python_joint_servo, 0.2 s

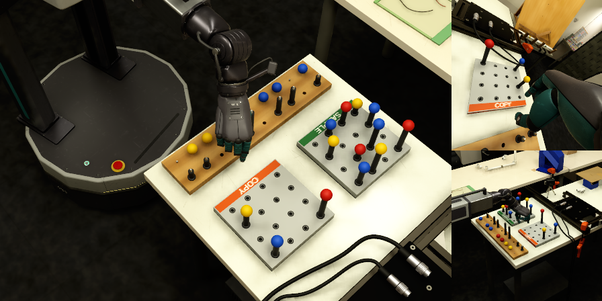R joints 12 87 121 -27 -59 48, 719 -204 153, 1 0 -100, 62 -79 1, 21, tips 15 20 122, 15 75 123, 6 36 87, -9 32 78, -18 32 70. Torso joints 628. Base. Camera 1088 -784 1239, -31 43 -85, 82 57 -1
arm.servo_j([0.213, 1.511, 0.121, -0.464, -1.026, 0.843])
arm.gripper.move(0.021)
arm.move_thumb(0.015, 0.020, 0.122)
arm.move_index(0.015, 0.075, 0.123)
arm.move_middle(0.006, 0.036, 0.087)
arm.move_ring(-0.009, 0.032, 0.078)
arm.move_little(-0.018, 0.032, 0.070)
torso.move(0.628)
base.move(0.000, 0.000, 0.000)

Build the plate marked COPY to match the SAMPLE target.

arm.servo_j([0.164, 1.499, 0.078, -0.512, -1.069, 0.948])
arm.move_thumb(0.016, 0.020, 0.122)
arm.move_index(0.015, 0.076, 0.123)
arm.move_middle(0.006, 0.036, 0.086)
arm.move_ring(-0.009, 0.031, 0.078)
arm.move_little(-0.018, 0.032, 0.071)
